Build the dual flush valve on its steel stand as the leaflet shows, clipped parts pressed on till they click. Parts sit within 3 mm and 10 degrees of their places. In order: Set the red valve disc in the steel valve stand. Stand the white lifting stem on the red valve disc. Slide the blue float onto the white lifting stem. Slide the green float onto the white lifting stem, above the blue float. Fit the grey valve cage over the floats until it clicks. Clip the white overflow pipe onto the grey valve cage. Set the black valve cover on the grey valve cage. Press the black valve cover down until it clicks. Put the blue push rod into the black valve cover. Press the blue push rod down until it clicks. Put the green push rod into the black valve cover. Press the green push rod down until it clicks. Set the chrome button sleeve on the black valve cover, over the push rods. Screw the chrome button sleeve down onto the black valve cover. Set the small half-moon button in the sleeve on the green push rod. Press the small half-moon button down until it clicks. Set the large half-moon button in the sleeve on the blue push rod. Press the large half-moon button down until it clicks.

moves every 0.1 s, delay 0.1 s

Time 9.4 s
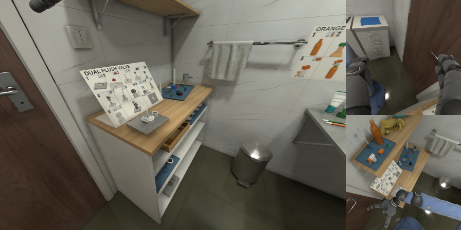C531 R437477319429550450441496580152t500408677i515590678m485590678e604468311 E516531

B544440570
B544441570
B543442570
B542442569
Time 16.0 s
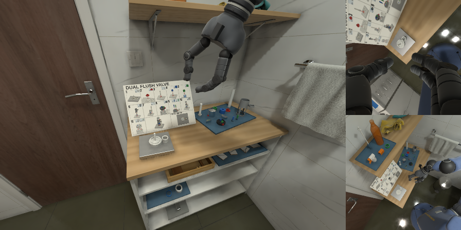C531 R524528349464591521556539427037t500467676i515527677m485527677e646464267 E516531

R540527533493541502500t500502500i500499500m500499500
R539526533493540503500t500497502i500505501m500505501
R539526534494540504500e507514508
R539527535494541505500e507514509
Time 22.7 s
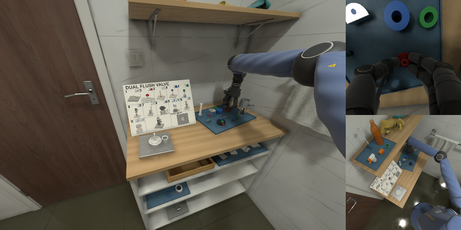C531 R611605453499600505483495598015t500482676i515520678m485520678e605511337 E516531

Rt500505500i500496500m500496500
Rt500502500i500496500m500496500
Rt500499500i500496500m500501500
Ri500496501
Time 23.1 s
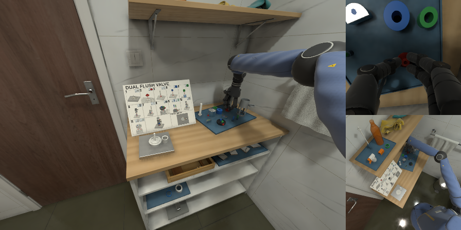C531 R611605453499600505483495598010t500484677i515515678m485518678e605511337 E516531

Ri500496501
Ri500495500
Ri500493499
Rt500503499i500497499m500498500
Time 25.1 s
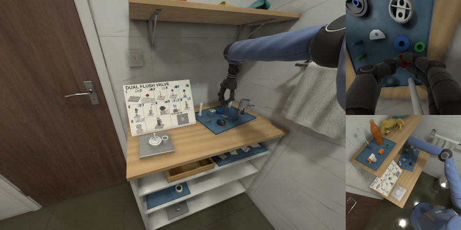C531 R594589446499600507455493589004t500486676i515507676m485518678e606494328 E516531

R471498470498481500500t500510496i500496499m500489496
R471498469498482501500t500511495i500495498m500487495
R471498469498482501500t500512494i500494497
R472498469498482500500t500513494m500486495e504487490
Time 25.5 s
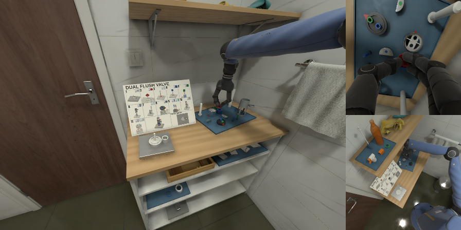C531 R582589434498600505432495573003t500487676i515506676m485518678e611486321 E516531

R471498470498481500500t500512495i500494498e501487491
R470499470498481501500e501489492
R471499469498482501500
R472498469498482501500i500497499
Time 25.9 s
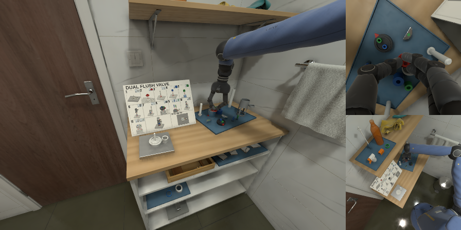C531 R570589421497600502414497552002t500487676i515504676m485519678e612480316 E516531

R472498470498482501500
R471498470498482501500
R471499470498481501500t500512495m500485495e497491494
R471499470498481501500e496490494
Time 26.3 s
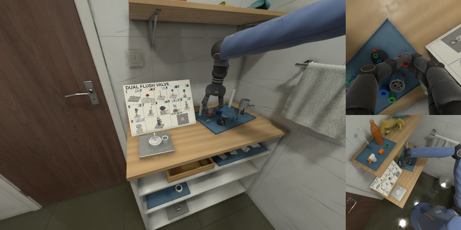C531 R558589408496600499404497526001t500487676i515504676m485519678e612475312 E516531

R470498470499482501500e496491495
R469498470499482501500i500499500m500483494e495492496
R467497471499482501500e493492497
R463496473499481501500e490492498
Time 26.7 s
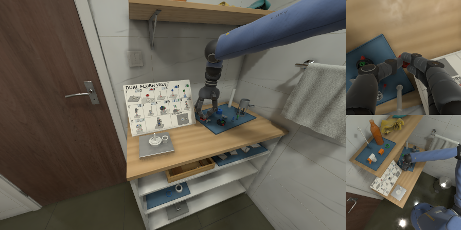C531 R545589395496600497400496499001t500488676i515503676m485519678e610470309 E516531

R458495475500481501500e487493500
R455493476501482501500t500510496i500501501e485492500
R453492476502482501500t500509496i500503501m500484494e483491500
R452493476502482502500t500508497i500504502m500486495e481492501
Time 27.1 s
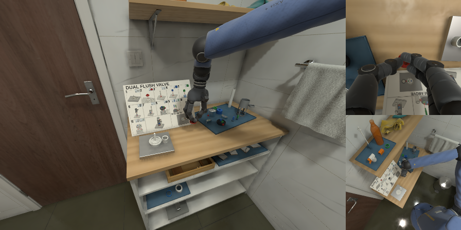C531 R526586385496600498404496471001t500488676i515503676m485519678e603465309 E516531

R452493477501482502500t500509496i500503501m500484494
R452492478501482502500m500485494
R451491477502482501500t500508497i500504502
R451491477502482501500t500509496e476491500
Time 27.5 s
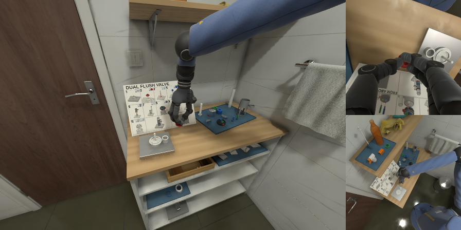C531 R506583376495600499416496446001t500488676i515503676m485519678e593461309 E516531

R452490477502481502500t500508497e475490499
R453490477502482502500t500510496i500502501m500484494
R457491479501484502500t500511495i500501500m500483493
R463493483501486501500t500509496i500502501m500484494
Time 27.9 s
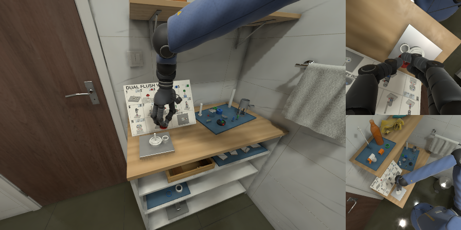C531 R486580366494600500433496426001t500488676i515504676m485519678e582457308 E516531

R475500489501491501500t500511495m500483493
R487507494500495501500t500508497i500504502m500485494
R495507497500498501500t500509496
Rt500508497
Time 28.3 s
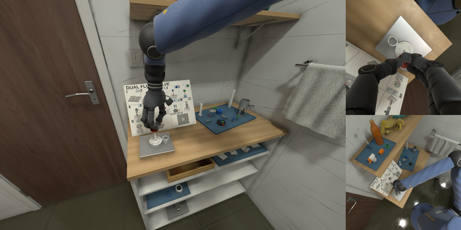C531 R479582363493600501440496420001t500488676i515504676m485519678e578457310 E516531

hold
hold
Rt500508496i500498498m500490497
R500501500497500499500
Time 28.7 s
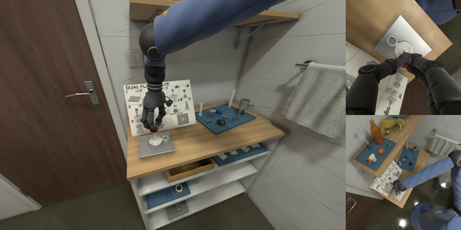C531 R479582363493600501440496420001t500488676i515504676m485519678e578457310 E516531

R500503500495500497500
R500504500494500497500
R499504499495500497500
R499504499
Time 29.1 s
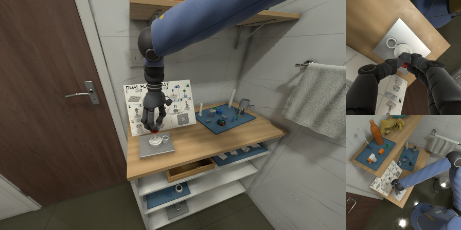C531 R480583363496600493440492420001t500488676i515503675m485520679e574459312 E516531

R499504499
R500504499
R499504499
R499503500
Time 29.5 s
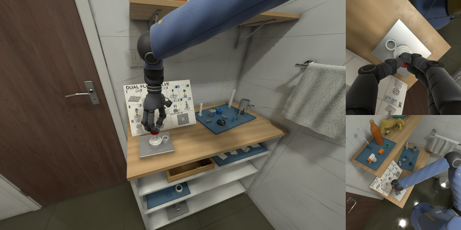C531 R480586363497600492440492420001t500488676i515503675m485520679e573460313 E516531

R499502500
R499502499
R498502499
R498503499
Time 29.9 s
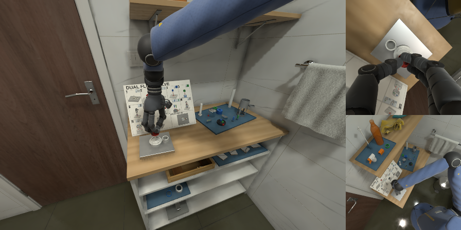C531 R480587363497600492440492420001t500488676i515503675m485520679e573460314 E516531

R499505499
R500506499t500509496i500499500m500489496
R499498499
hold
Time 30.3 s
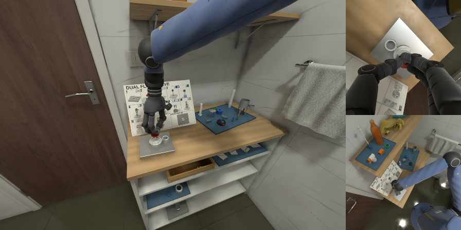C531 R480588363497600492440492420000t500488675i515502675m485520679e573461314 E516531

hold
hold
hold
R499501500
R499502499
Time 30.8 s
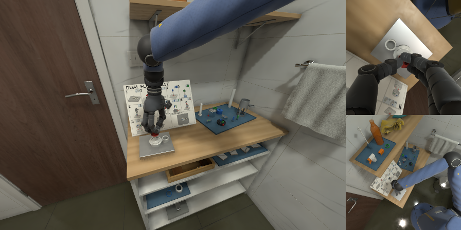C531 R480587363497600492440492420000t500488675i515502675m485520679e573461314 E516531

R499503499
R499503499
R499503499
R499504499
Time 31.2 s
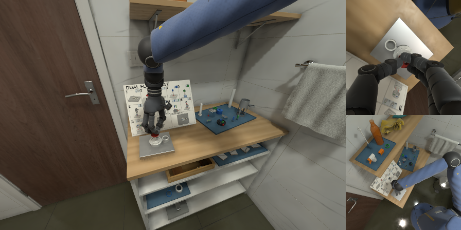C531 R480589363497600493440492420000t500488675i515502675m485520679e574462315 E516531

R499504499
R499505499
R499505499t500508497
R499505499t500509496
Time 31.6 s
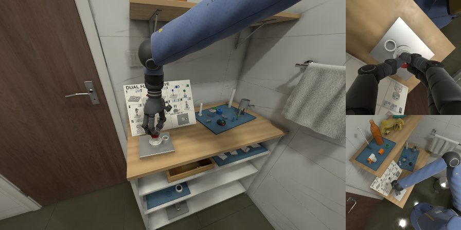C531 R479591363497600492440492420000t500488675i515502675m485520679e573463316 E516531

R499504499t500510496i500498499m500488496
R499505499t500508497i500499500m500489497
R499505499
R499505499
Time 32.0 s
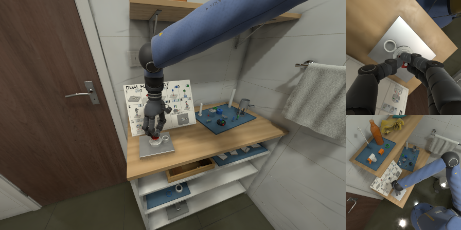C531 R479593363497600493440492420000t500488676i515502675m485520679e573464318 E516531

R499505499m500489496
R499505499
R499505499
R499504499
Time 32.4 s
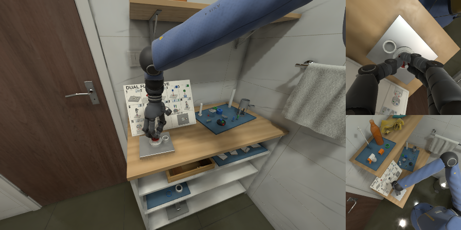C531 R479596363497600492440492420000t500488676i515502675m485519679e573466319 E516531

R499504499
R499505499
R499504499
hold
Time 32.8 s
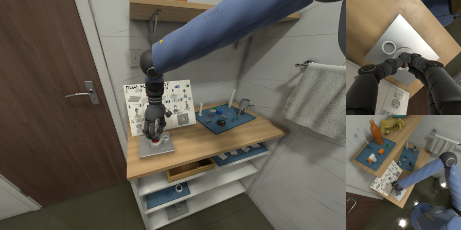C531 R479598363497600492440492420000t500488676i515502675m485519679e573467320 E516531

hold
Rt500507497m500492497
Rt500502499m500497499
Rt500499500i500501500m500501500
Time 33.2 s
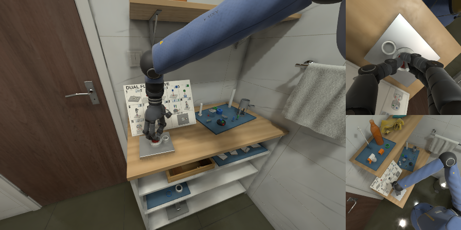C531 R479598363497600493440492420001t500488676i515502675m485520679e573467320 E516531

Rt500498500i500503500m500502500
Rt500497500i500504500m500503500
Rt500496500i500506501m500504500
Rt500492500i500518502m500507499
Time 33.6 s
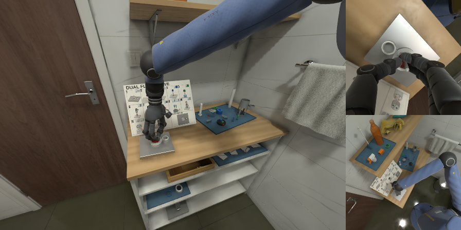C531 R479598363497600492440492420007t500484676i515505675m485523679e573467320 E516531

Ri500517502m500504499
Ri500513502m500499499
Rm500495500
Rm500495500
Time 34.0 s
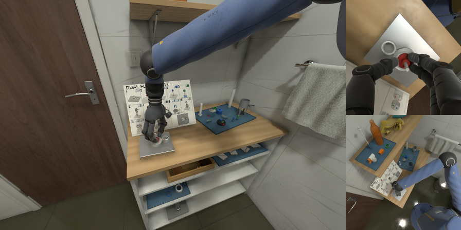C531 R479598363497600492440492420022t500478676i515521677m485525678e573467320 E516531

hold
hold
hold
R499487500t500495501i500505501m500504500
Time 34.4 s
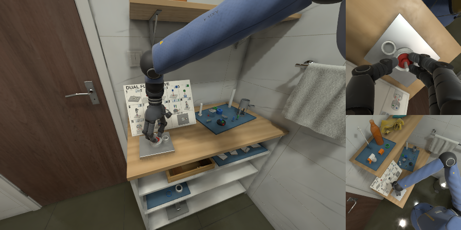C531 R479598363497600492440492420021t500477676i515521678m485522678e573467320 E516531

R500474501t500492501i500507501m500507500
R501467502500498500500t500493500i500507500
R502468503500496499500e496483484
R505478507501491498500e490483485
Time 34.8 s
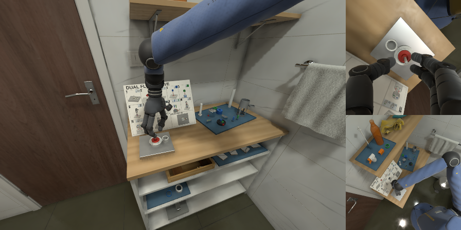C531 R480586364497600492442492419035t500470677i515528678m485528678e573461314 E516531

R507489509502485497500
R509495510503482497500
R510496511503482497500
R510495511503482497500
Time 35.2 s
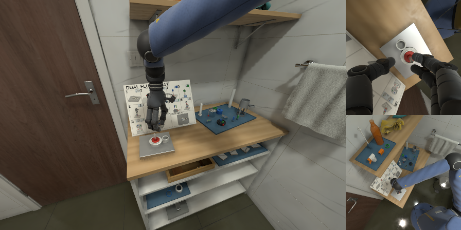C531 R485583369503600496464497407036t500470676i515529678m485529678e568455309 E516531

R509496511503482497500
R510496511503482497500
R510496511503482497500e488489488
R511495511504482497500
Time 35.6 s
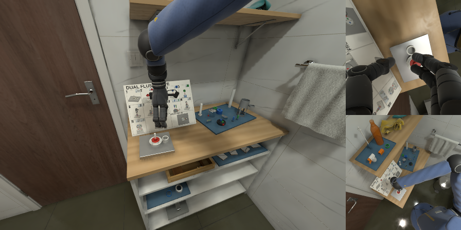C531 R490582374507600501490502400036t500470676i515529678m485529678e563450304 E516531

R510495510504482497500
R510495510504482496500
R509496510504482496500
R509496510505483495500
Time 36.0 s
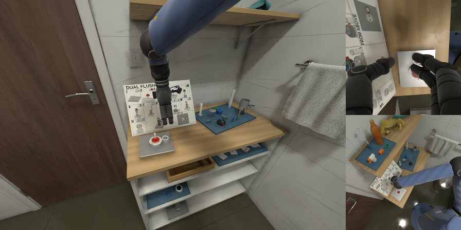C531 R494580379511599509518507402036t500470676i515529678m485529678e560446299 E516531

R509496509506483495500
R508496509506483495500
R509496509506483495500e504498498
R509496509506483495500e508500500
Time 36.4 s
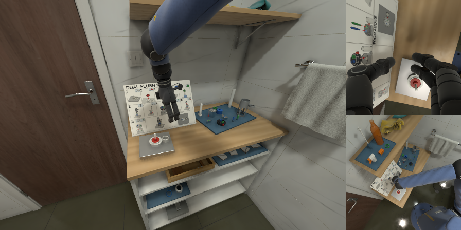C531 R499579384515597520543512411036t500470676i515529678m485529678e558443296 E516531

R510496509506483495500
R509496508507483495500e504496495
R509496508507483495500e515502502
R509496509506483495500e516502502
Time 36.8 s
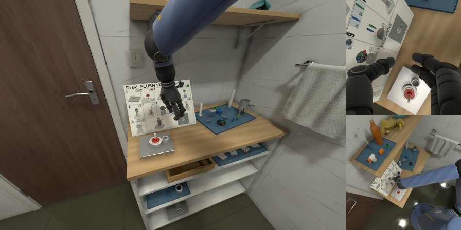C531 R503577388515593532566515426036t500470676i515529678m485529678e562442294 E516531

R510497510506484495500e509499497
R511496510506484494500e511499498
R512496509505483493500e521506505
R514497511505483493500e520506505
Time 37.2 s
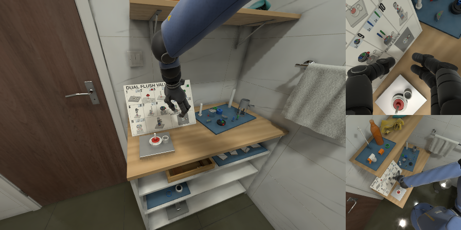C531 R509576393514589543583513446036t500470676i515529678m485529678e569442294 E516531

R517499513505484492500
R518499512504484491500
R517498512504484491500e516504504
R518498513504484491500e525510509
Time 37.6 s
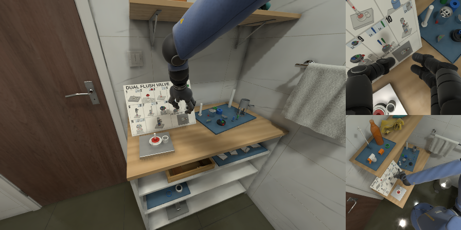C531 R516576399513585551595504469036t500470676i515529678m485529678e574443293 E516531

R519499514504485491500e522508506
R519500513504485491500e521507503
R518498512504484491500e530512507
R519498513504484491500e538517509
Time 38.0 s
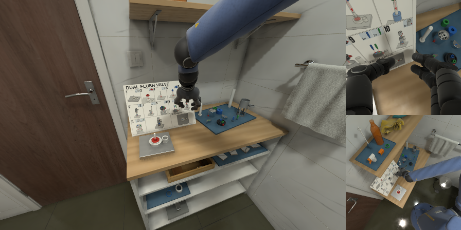C531 R525576405511581558599492492036t500470676i515529678m485529678e585447295 E516531

R521499514504484491500e543521510
R522499515504484492500e540518506
R522498516504484492500e542520504
R522498516505483492500e547524503
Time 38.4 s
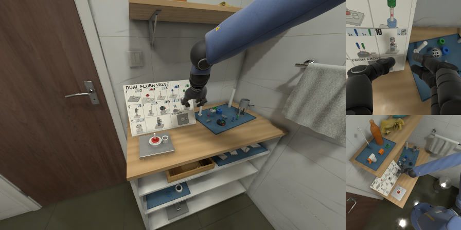C531 R534575412506576564597479516036t500470676i515529678m485529678e602454297 E516531

R524499516504483492500e546524500
R524498516504484493500e549528500
R523498517504484493500e548530499
R524499517504483493500e542524495
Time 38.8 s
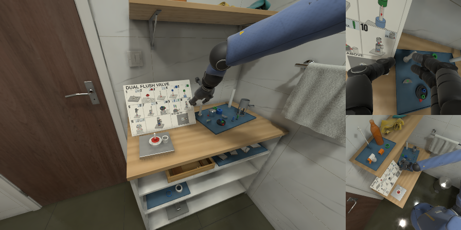C531 R545575420498573569587467537036t500470676i515529678m485529678e621465297 E516531

R522498517505483494500e536520492
R515498517504483498500e537523492
R510500516503484502500e538528493
R508500513503487504500e533526494
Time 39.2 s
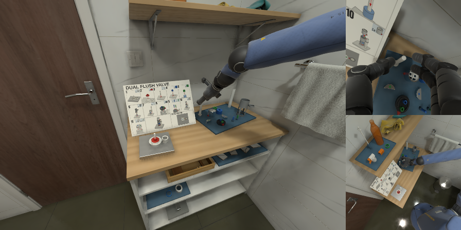C531 R552575427484569570574461555036t500470676i515529678m485529678e636474293 E516531

R505500508503490504500
R501498503
hold
hold
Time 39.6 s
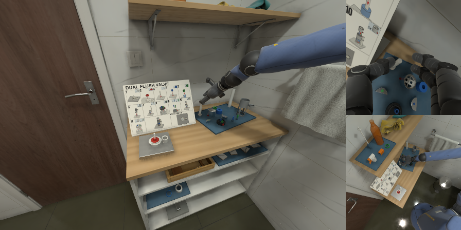C531 R553575429475567570570462561036t500470676i515529678m485529678e641478292 E516531

hold
R497508503m500499500
R494517506500499501500t500505499i500496499m500495499
R493521508t500502500i500498500m500498500
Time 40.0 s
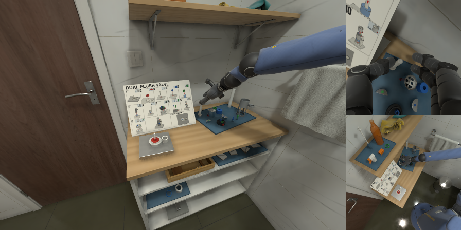C531 R552579431474567570570463561035t500470676i515528678m485528678e642481294 E516531

R495517506t500508498i500494499m500494498
R496514504t500499501i500500501m500501500
R497512504
R497511504
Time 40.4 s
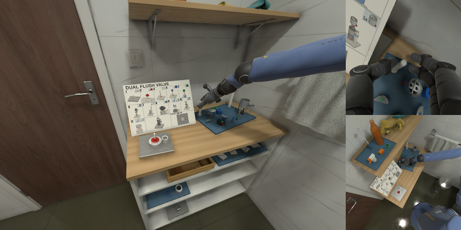C531 R551586434474567570570463562030t500473676i515526678m485525677e641485299 E516531

R497509504
Re497502505
hold
R499498499
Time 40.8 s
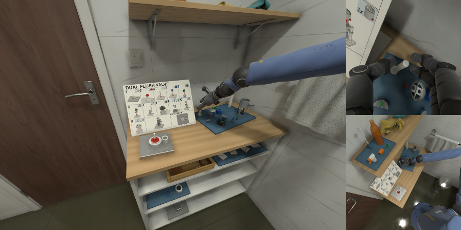C531 R550589435474567570570463562032t500472677i515526678m485527678e640486300 E516531

hold
hold
hold
Rt500514500m500490502
hold
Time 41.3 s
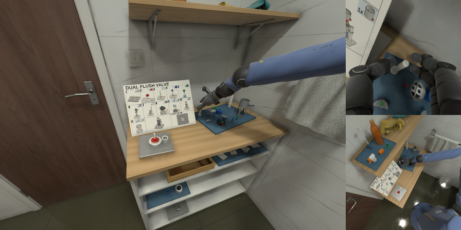C531 R551589435474567570570463562032t500472677i515526678m485527678e640486300 E516531

Rm500489501
Rm500490499
Rm500491498
Rt500503499m500488497
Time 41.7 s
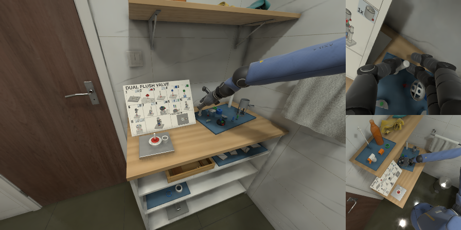C531 R551589435474567570570463561014t500484677i515526678m485516680e640486300 E516531

Rt500505498
Rt500507497
Rt500509497
Rt500510496
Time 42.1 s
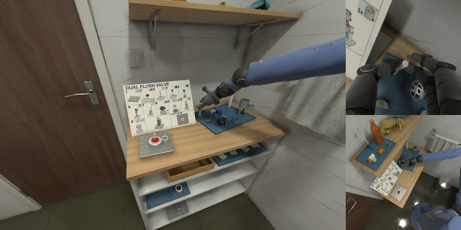C531 R551589435474567570570463561013t500484677i515526678m485514680e640486301 E516531

Rt500512495
hold
R498497499
R498489499
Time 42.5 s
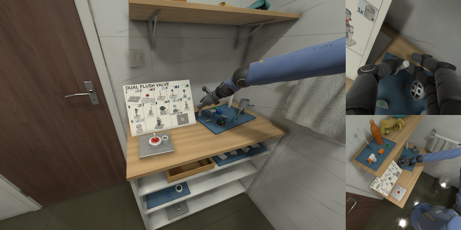C531 R551589435474567570570463561012t500486677i515526678m485516680e640486300 E516531

R499479499
R499473499
R498472499
R497473497
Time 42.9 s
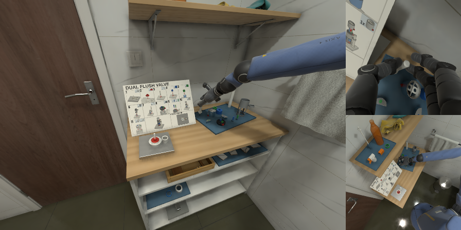C531 R551581435474567570570463561012t500487676i515526678m485516681e639482297 E516531

R497474492499501499500
R494474482499502498500
R490473472500503497500e492476483
R485474464500503496500e489473481
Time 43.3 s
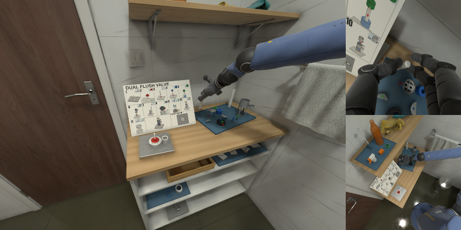C531 R549570429476567570570462560011t500488676i515526678m485517681e637473291 E516531

R479477461499502497500e488475483
R471487462e488481490
R464497465e487486497
R460501466500499501500e485489501
